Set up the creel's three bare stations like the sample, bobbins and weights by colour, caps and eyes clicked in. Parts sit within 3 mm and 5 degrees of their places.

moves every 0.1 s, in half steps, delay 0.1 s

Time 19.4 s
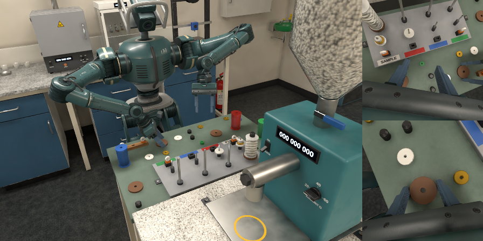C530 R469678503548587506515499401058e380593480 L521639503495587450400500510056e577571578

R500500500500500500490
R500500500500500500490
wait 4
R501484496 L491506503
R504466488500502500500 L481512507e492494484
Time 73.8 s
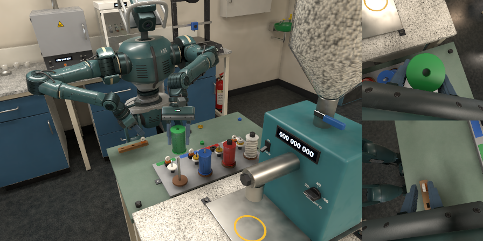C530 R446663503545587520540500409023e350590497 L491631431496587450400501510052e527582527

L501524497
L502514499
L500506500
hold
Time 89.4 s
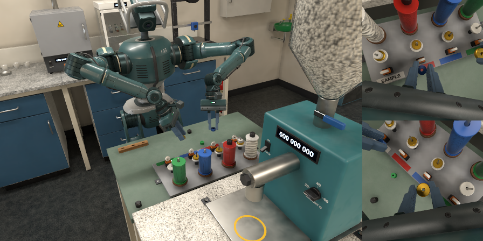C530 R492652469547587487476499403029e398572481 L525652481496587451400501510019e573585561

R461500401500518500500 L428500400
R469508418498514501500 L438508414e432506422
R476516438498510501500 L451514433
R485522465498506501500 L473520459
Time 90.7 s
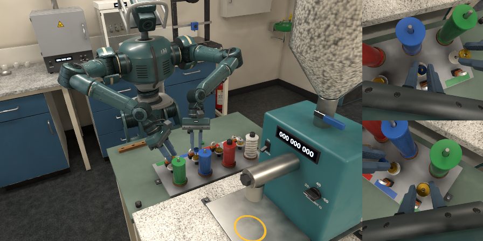C530 R483658447545587481464498407029e394580479 L509657458496587450400501510019e557590541

R500510500 L501516502
R501516502 L500520500
R501524502 L500526500
R500528500 L500528500
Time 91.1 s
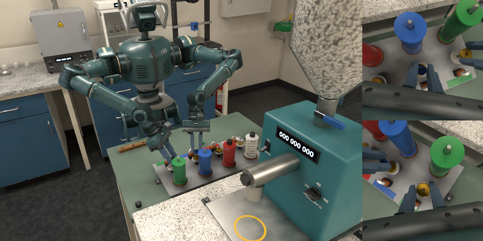C530 R483661447545587481464498407029e394581479 L509661458496587450400501510019e557591541

R500530500e508510497 L500524500
R500524500e506508498 L502514499
R500516500e504506499 L502506499
R500512500e504506499
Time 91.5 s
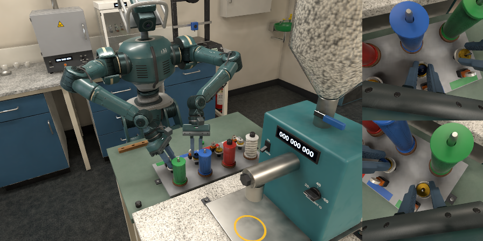C530 R483666447545587481464498407029e395583479 L509665458496586450400501510019e556594541

Re502502499
hold
hold
hold
R500500500500500500512 L500504500500500500513
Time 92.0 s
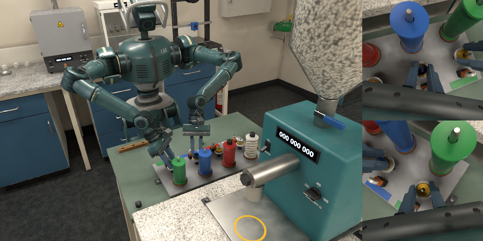C530 R483667447545587481464498407029e396583478 L509665458496586450400501510019e556594541

hold
hold
R499500498
R500494500 L500488500
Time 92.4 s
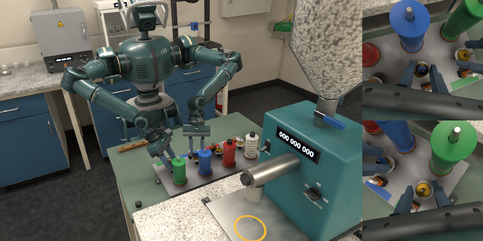C530 R483667447545587481464498407041e396583478 L509666458496587450400501510032e556594541

R500484500 L500474500
R500466500 L510452503
R500452500 L520430508
R505446507 L543420514
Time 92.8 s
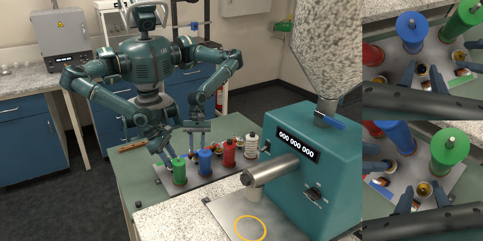C530 R483661447545587481464498407041e394581479 L510656459496586450400501510032e558590543

R513448519500502500500 L573424525e549458555
R526458537500506500500e518460508 L598442535e559468570
R542472557500510500500e537456508 L612462541e560484578
R548488570500510500496e552460509 L619482542500500500505e557500582
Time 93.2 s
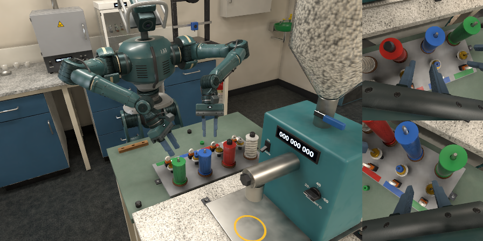C530 R486653452545587479461498408041e395575480 L526644465496586450400501510032e566584552

R553498579502512499500e563466509 L621496542e552508581
R554508581502512499500 L619508542
R556514580500512500500 L619516542
R556522580500512500500 L619526542
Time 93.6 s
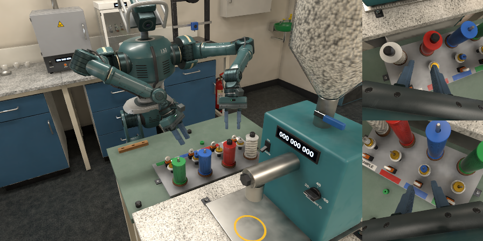C530 R497653468543587475454498411037e407568482 L550644474495586450400500510037e577585569

R555526578500512500500e581506514 L617530541
R553530577500512500500e582514515 L614536540
R550532576502512499500e581520518 L612542541
R546536569502510499500 L609550538
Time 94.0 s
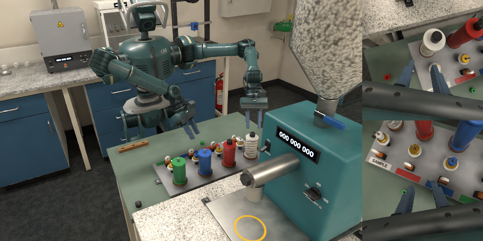C530 R509658484541587471446497416037e424569485 L574651483495586450400500510037e582590583

R540538558500510500500 L604558537
R531538544 L587560530
R521536529500504500500 L566560523
R509532514 L539552514
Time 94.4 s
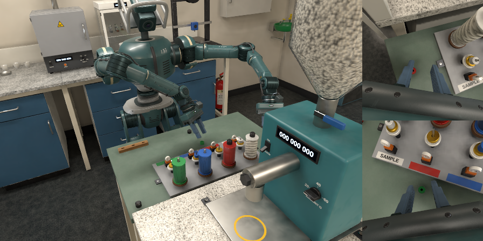C530 R517666495539586468442497419037e437575489 L594663491495587450400500510037e584596590

R502526506 L517544507e499512492
R500518500 L504532501e499502490
R500512500 L499518498e499504492
R500506500e505500502 L500510500
